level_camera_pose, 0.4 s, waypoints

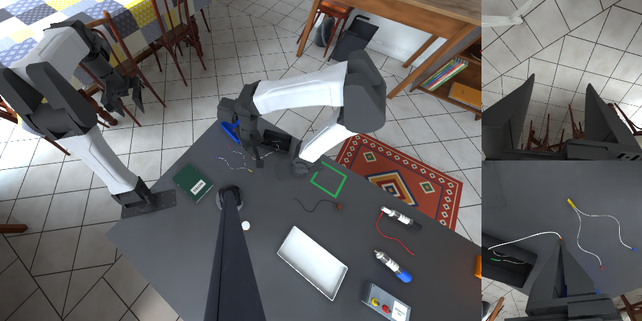R 44 569 261, 2 100 -3, -93 1 -37, 2. L -422 504 414, 5 100 -2, -98 5 -19, 75. Camera 621, 0 92 39, 100 0 0
R511642315502600497407501463002 L395626354505600498402505481075

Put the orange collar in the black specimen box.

R509638330502600495402503521000
